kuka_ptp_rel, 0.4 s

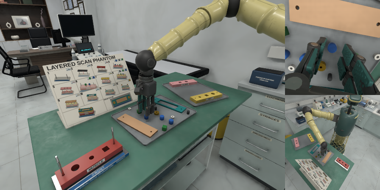R joints 120 34 49 108 -71 -62 -15, 713 -128 58, 1 0 -100, 97 -25 1, 36. Torso joints 627. Camera 404 385 431, 48 -75 -44, -85 -53 -2

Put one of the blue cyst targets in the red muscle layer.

PTP_REL {A1 -0.99, A2 -0.47, A3 -0.96, A4 0.10, A5 -1.06, A6 1.58, A7 0.61}
